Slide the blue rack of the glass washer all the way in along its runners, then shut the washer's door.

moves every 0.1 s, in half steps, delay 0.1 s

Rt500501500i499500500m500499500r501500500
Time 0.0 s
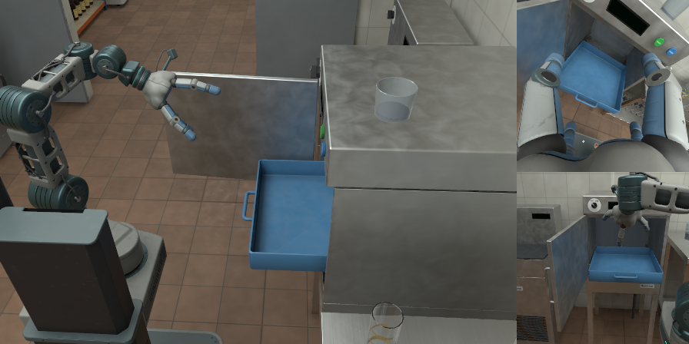C539 R457668528584553493479521404160t500407658i593500658m500593658r407500658e362639484

R504518498504502506500t500512500i488500500m500488500r512500500
R512548492512508514500
R516576488518512520500t500511499i489500499m500489499r511500499
R516592488522512526500t500511499i490500499m500490499r510500499
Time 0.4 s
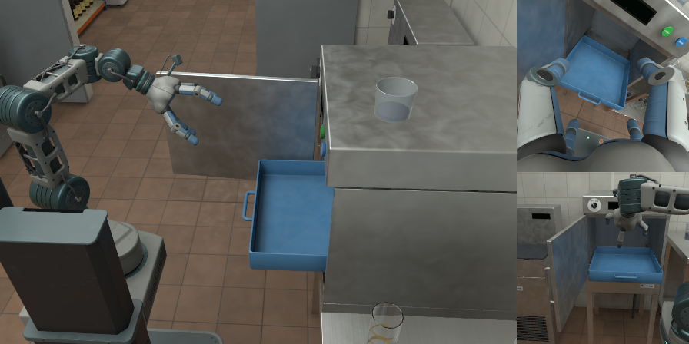C539 R458675527580559493474525407145t500418658i583500658m500583658r417500658e362639484

R510602490524514528500t500512500i489500500m500489500r511500500
R508608490524514528500t500513500i488500500m500488500r512500500
R506612492522514526500t500513500i488500500m500488500r512500500
R504612492522514526500t500512500i488500500m500488500r512500500
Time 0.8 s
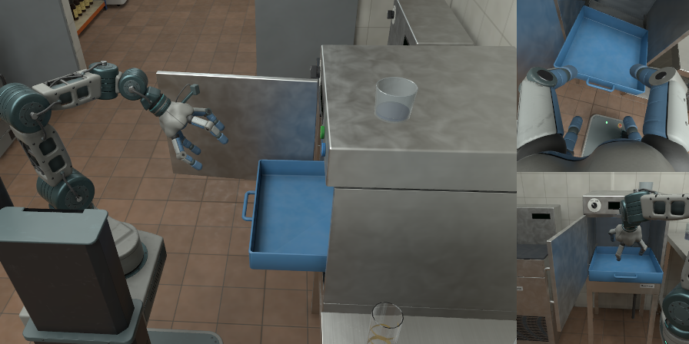C539 R460698525567574496459533415118t500433657i570500658m500570658r430500658e362639486

R502612494522514524500t500512500i488500500m500488500r512500500
R502612494520512522500t500512500i488500500m500488500r512500500
R506612494518510522500t500512500i488500500m500488500r512500500
R512612494516510520500t500512500i488500500m500488500r512500500
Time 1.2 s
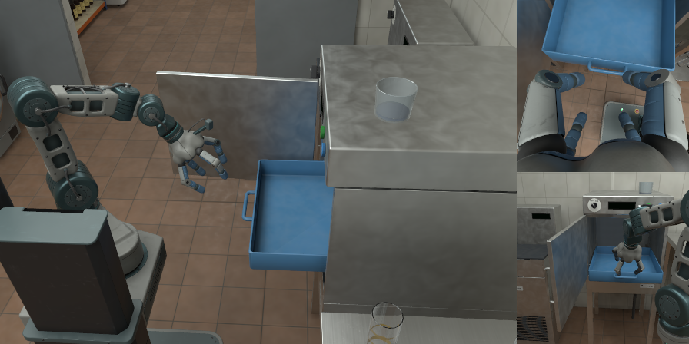C539 R460722524553584502445536425088t500449657i556500658m500556658r444500658e365639493

R522612494516510520500t500512500i488500500m500488500r512500500e584504538
R532608494514510518500t500512500i488500500m500488500r512500500
R538592492512508514500t500512500i488500500m500487500r513500500
R540570492508504510500t500512500i487500500m500487500r513500500
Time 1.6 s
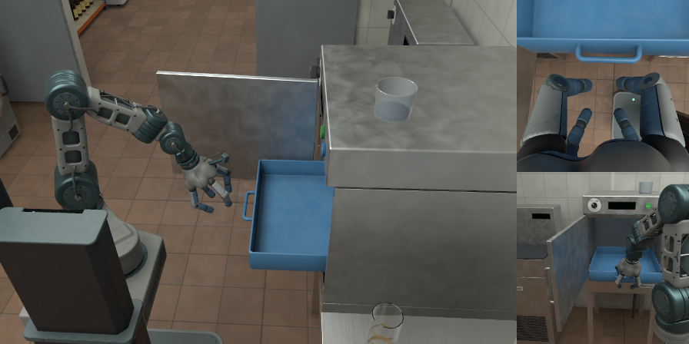C539 R465745523541591507434535434058t500464658i541500658m500541658r459500658e382640501

R530542494506502506500t500512500i487500500m500487500r513500500
R516516496t500512500i487500500m500487500r513500500
Rt500512500i487500500m500487500r513500500
Rt500511500i487500500m500487500r513500500
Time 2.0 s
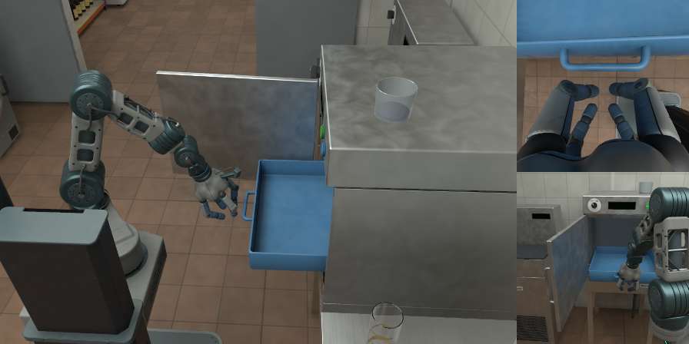C539 R470753522538592510431535436027t500479658i526500658m500526658r474500658e395642505

R500500500t500506500i487500500m500488500r512500500
Rt500504499i494500499m500494499r506500499
R514500500
R536500498498498498500t500506497i492500495m500492495r508500495
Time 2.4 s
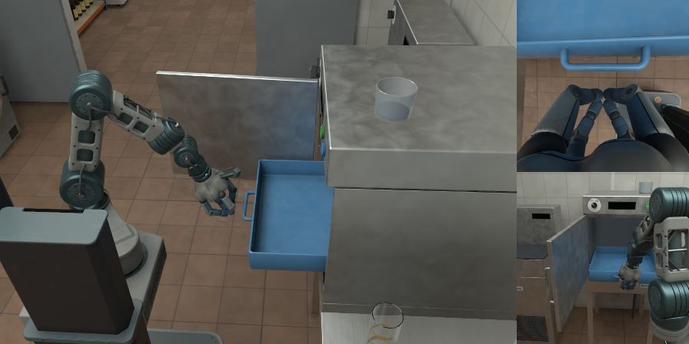C539 R470753522538592510432535436007t500488657i514500658m500514658r486500658e395642505

R558500496498498496500t500501500i498500499m500498499r502500499
R570500496498498494500t500504498i492500497m500492497r508500497
R584498496500498492500t500501499i497500499m500497499r503500499
R612498497500498490500
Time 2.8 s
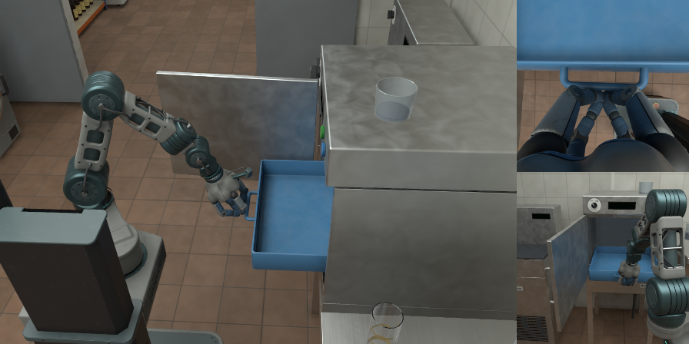C539 R481753521540591509433535435003t500489657i510500656m500512656r488500657e402643506

R624498495498498490500
R622496495496496490500t500503499i498500499m500496498r504500498
R620496495496496490500t500509496i489500494m500487493r513500493e574532506
R622494495496496490500t500515492i481500488m500478487r522500487
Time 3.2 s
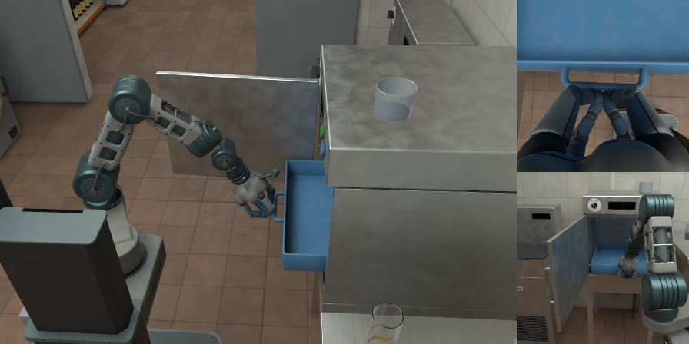C539 R503753520545589507436538434004t500489657i509500655m500512657r488500657e418648509

R620494497496496488500t500515491i480500487m500478486r522500486
R620494497496496488500t500513493i483500489m500480488r519500488
R608494497496496490500t500512493i484500490m500482489r517500489
R594494497498496492500t500511494i485500491m500483490r517500490
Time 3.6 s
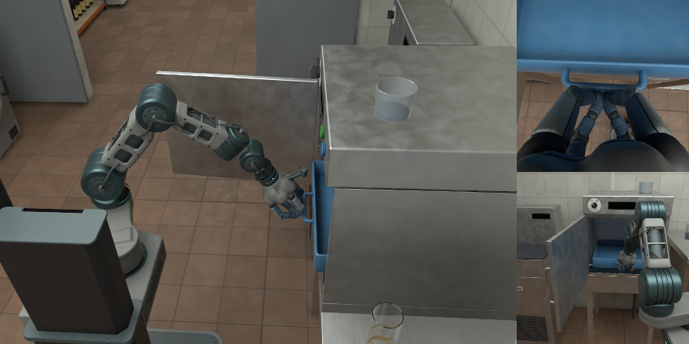C539 R525753518550586506439540432001t500490656i508500655m500510656r490500656e433655510

R574494498498496492500i486500491r516500490
R556494498t500510494i487500492m500484491r515500491
R544494500498498496500t500503498i496500498m500494497r506500497
R538494500t500500499i502500500m500499499r500500499
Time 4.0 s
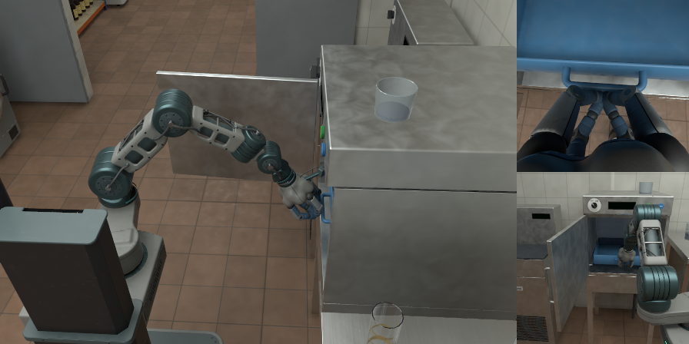C539 R537753517553585505441541431002t500490656i508500655m500511656r490500656e442659510

R532494500m500499499
Rt500501500
Rt500505498i496500498m500490495r509500496
Rt500514492i484500490m500478486r521500487
Rt500522486i473500480m500467476r532500477
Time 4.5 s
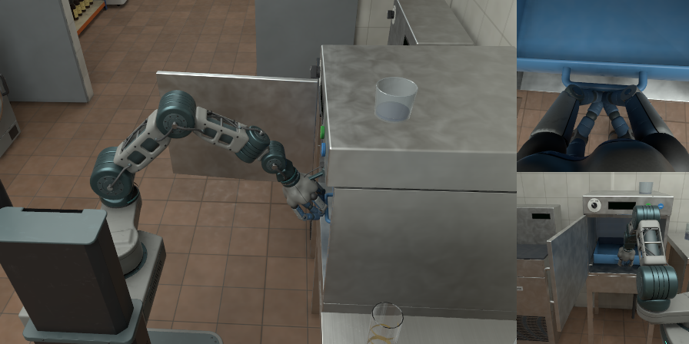C539 R540753517553585505441541431005t500489656i508500654m500513657r489500656e444660511

R512488502500496500500t500520487i474500481m500469477r529500479
R490472508496492500500i475500482
R464452514492486504500m500470479r527500480
R438436524490480506500t500520488i475500482m500471479r527500481
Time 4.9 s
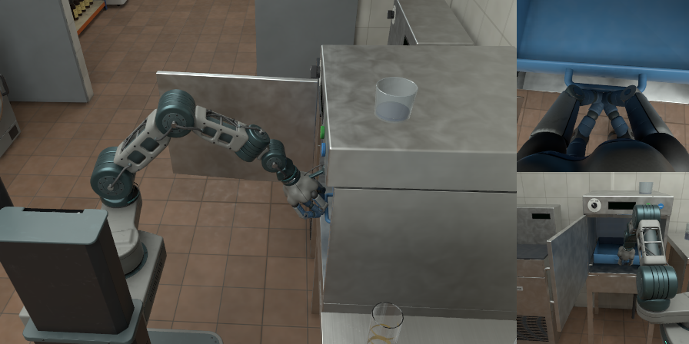C539 R540751518554584505443541429002t500490656i507500654m500511656r491500655e443659511

R432424530490478504500
R432420536492476504500t500519488i476500483m500471480r526500481
R432418542492476504500t500519489i477500484m500472481r525500482
R434418544492476502500t500518489m500473481
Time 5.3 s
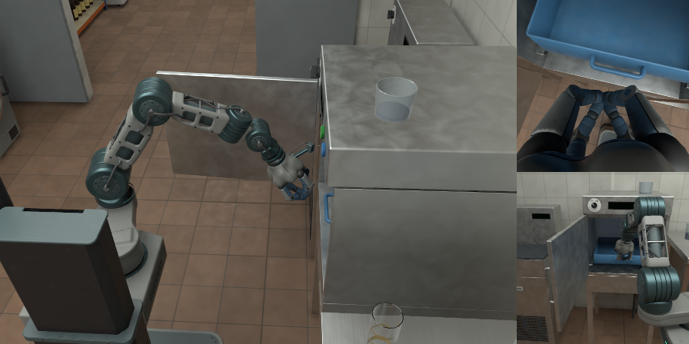C539 R527736524551586507453534418002t500490656i507500654m500511656r491500655e428650511

R436418544492476500500t500517490i479500485m500474482r523500484
R438420546494474500500t500511494i487500492m500483489r515500490
R440420548494474498500t500505497i496500497m500492495r506500496
R442418550494474498500t500499500i503500501m500499499r499500500
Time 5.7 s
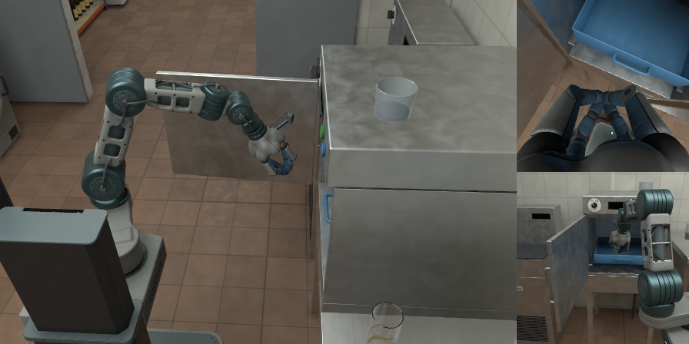C539 R513719533549586512469530410002t500489656i508500654m500511656r491500655e413643511

R442418552496474496500m500499499r499500500
R444418550496474496500
R444420552496474496500
R446420556498472494500
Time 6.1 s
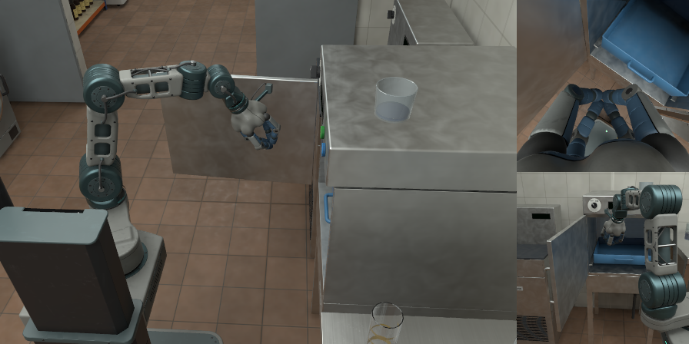C539 R501702543549585518487527405007t500487657i511500655m500513657r489500656e400640510

R448422556498472494500r502500499
R448422558498474494500t500502499
R448424562498474494500
R450428564498474494500
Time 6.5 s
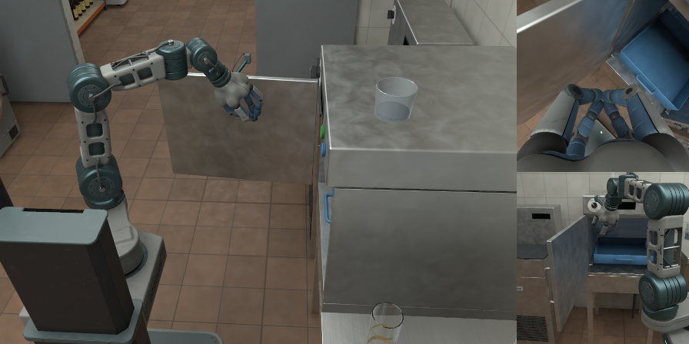C539 R490685556549583526508525404007t500487657i511500655m500513657r489500656e393639509

R452430566498474494500m500497498
R456434572498474494500i499500500
R458440578498472494500
R460450586498474494500t500503499m500497499
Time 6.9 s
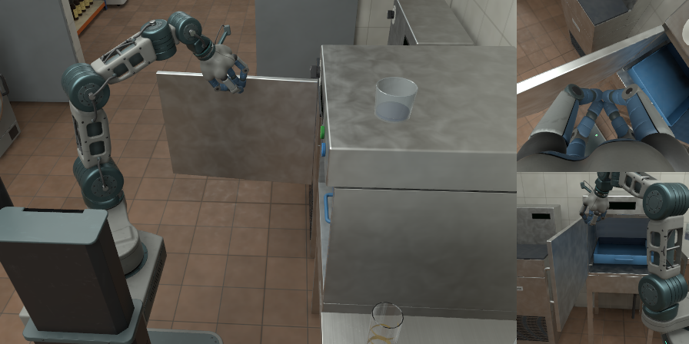C539 R479670570547582533527523406007t500487657i511500655m500513656r489500656e392639510

R464460594498474494500
R467480602496474494500m500496499e528522560
R473498604494474494500r503500499e528530572
R471518606494474494500e522530570
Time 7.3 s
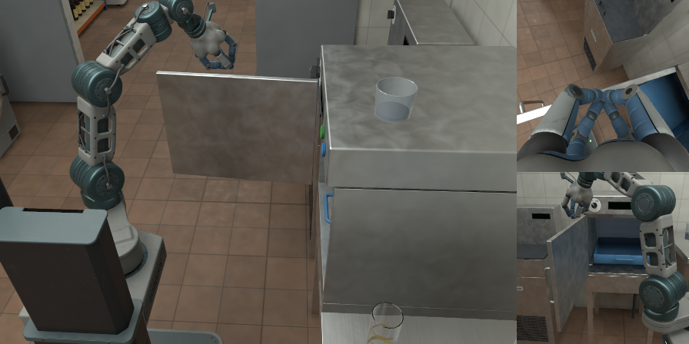C539 R471661589544581540545519413006t500488657i511500655m500513657r489500656e397642519

R471534602494476494500e514526562
R468548592492476494500e506522552
R462558582492476494500e496522540
R462570570490476494500
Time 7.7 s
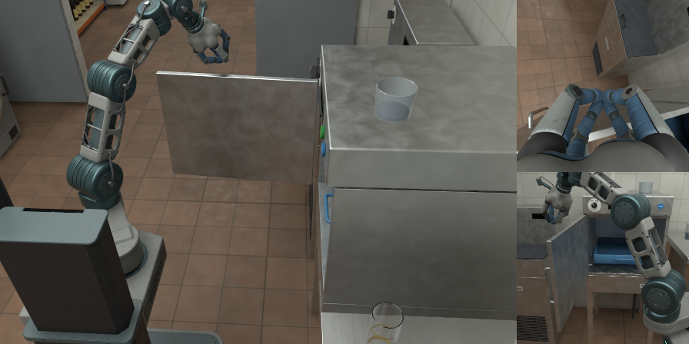C539 R465668610539582543561512422006t500488657i511500655m500512657r489500656e400647532

R466576554490478494500
R478572538490482496500t500503499
R488554520492486498500
R496528508i498500500
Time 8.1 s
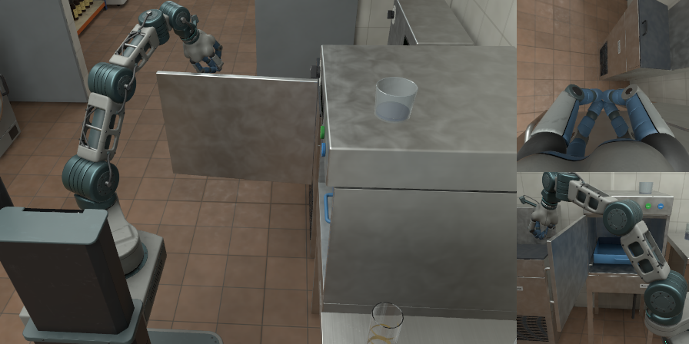C539 R458683622535583542573504432006t500488657i511500655m500512657r489500656e398651537

R500508502
hold
hold
R498498480
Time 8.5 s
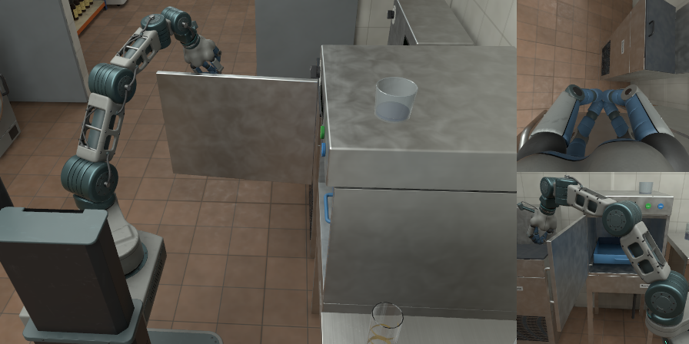C539 R457687624534584542575502434006t500488657i510500656m500513657r489500656e398652538

R494498460
R486498444498502500500m500496498
R484500436494506498500
R482502418492508498500
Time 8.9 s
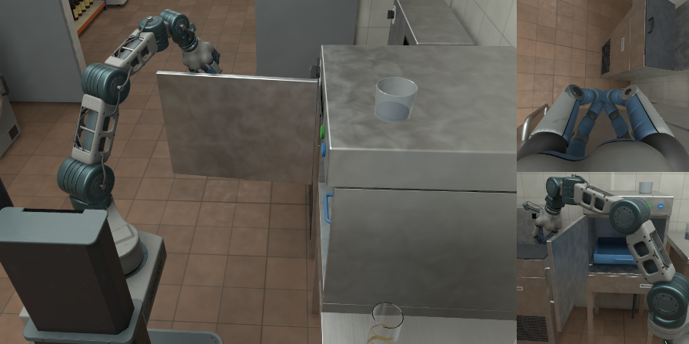C539 R456687617535584542575502434006t500488657i510500656m500513657r489500656e395649531

R483500402492508498500
R487500392490508498500
R491502392490510498500
R497504392490510498500
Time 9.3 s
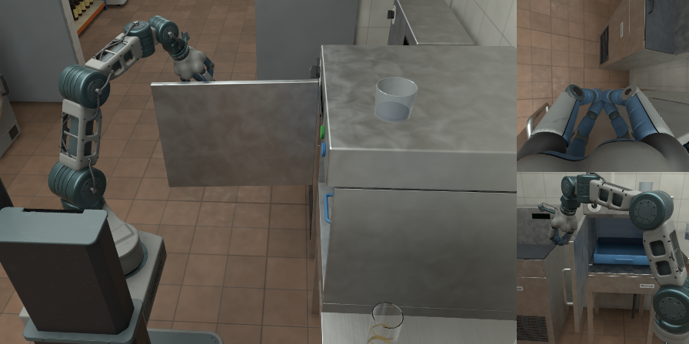C539 R453687597538586535571497430006t500488657i510500656m500513657r489500656e385643518

R503502390490510498500
R511500392490508498500
R517502394490508498500
R523502394490508498500
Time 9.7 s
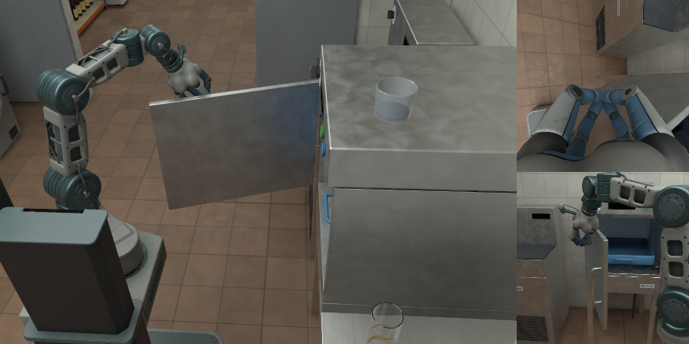C539 R453688574542587527566491426006t500488657i510500656m500512657r489500656e377640505

R527502396490508498500
R533502398490506498500
R539502400492506498500
R543502400492506498500
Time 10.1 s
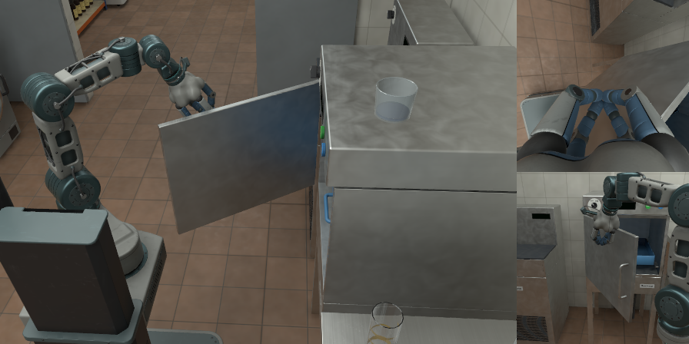C539 R458688552544587520563485423006t500488657i510500656m500512657r489500656e372639497

R549502402492506498500e500500496
R554502406490506496500
R558502408492506496500
R564502414492504496500
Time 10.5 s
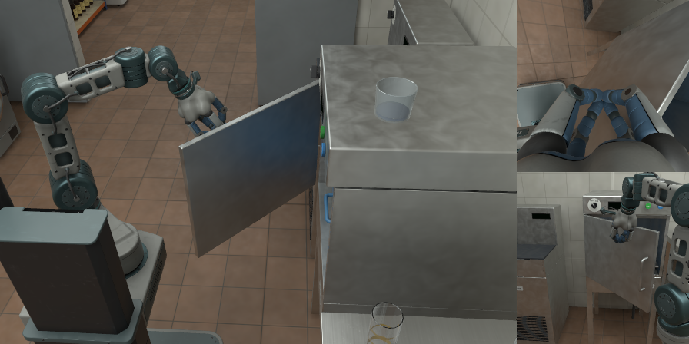C539 R468689531547587513559480422006t500488657i511500656m500512657r489500656e371639497

R568504416492504496500
R572502420492504494500
R576502424492504494500
R580502428490502494500
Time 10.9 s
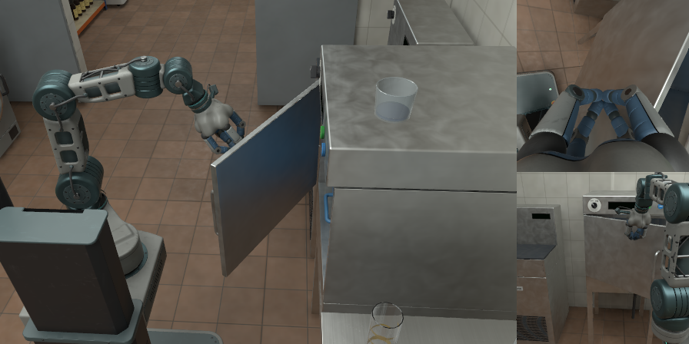C539 R483689513550587507556474422006t500488657i511500656m500512657r489500656e379639500

R582502432490502494500
R586502436492502492500
R590502442492502492500
R592502448492502494500t500503499
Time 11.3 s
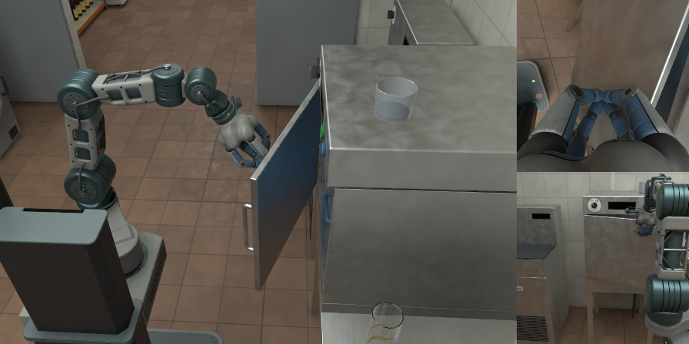C539 R500689498553585500554466423006t500488657i511500656m500512657r489500656e394640503

R592502454492500494500
R584504462492500492500
R574502470492500492500
R558500478494500494500
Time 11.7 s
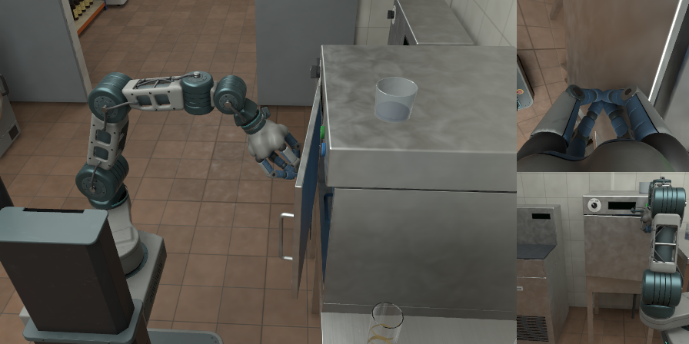C539 R519690488557582495552460425005t500488657i511500656m500512657r489500656e411643502

R544500486496500496500
R534500492
R536500492498500496500r503500499
R544500492m500499500
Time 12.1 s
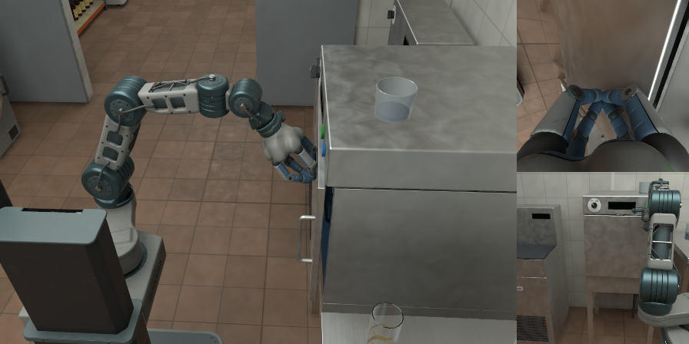C539 R528690485558581493551457426003t500488657i510500656m500510655r488500656e420645502

R546500494r503500499
R540500492i501500500m500501500
hold
R530500494
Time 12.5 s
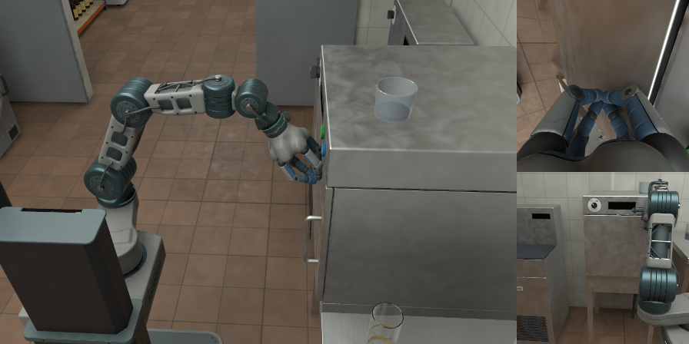C539 R531690485558581493552456427003t500488657i509500655m500509655r488500657e423646502

Ri502500501m500502501
Rr503500498
R506498496500502498500t500495502i510500505m500510505r496500502
R464498500500504500500t500465509i541500512m500541512r465500509
R422496506500504504500t500435505i575500507m500573508r434500505
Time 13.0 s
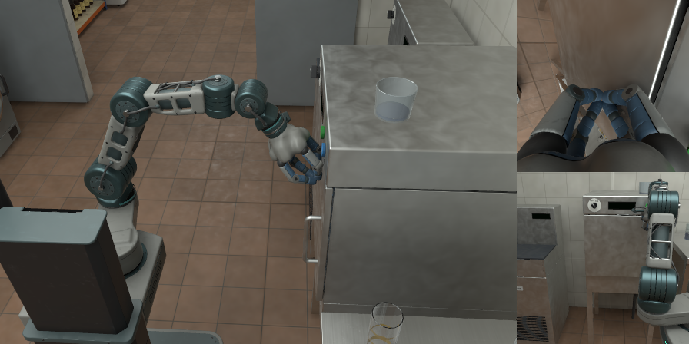C539 R530690484558581492551456426009t500484659i512500656m500513656r485500658e423646502

R394494517502502506500t500433498i574500501m500574500r426500497
R392494521502502508500t500453491i558500490m500553491
R394496521502502510500t500478493i526500492m500525492r474500493
R404494519502502510500i508500496m500509496
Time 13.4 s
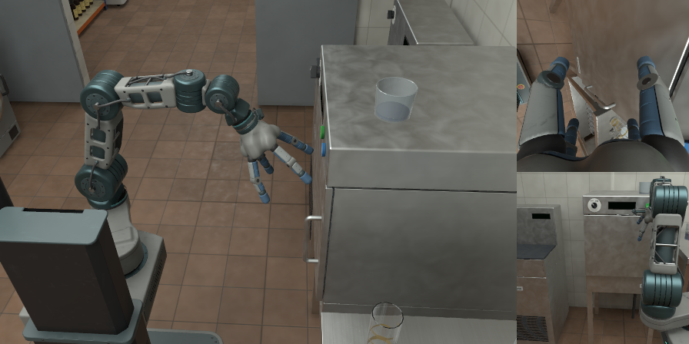C539 R510689487555583492551458425160t500411659i592500659m500591660r411500660e405641503

R420496516500504508500m500502499
R448498510500502506500i498500500
Rm500499500
hold
